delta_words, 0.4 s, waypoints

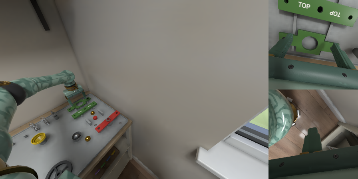R 305 951 -96, 11 98 17, 91 -17 37, 0. L -431 501 502, -1 100 -1, -61 -1 -79, 91. Base. Head 20 38. Camera 1417, 0 61 79, 100 0 0

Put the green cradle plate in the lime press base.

R right 0 L right 1 down 50 away 3 tipright 1 B500500500
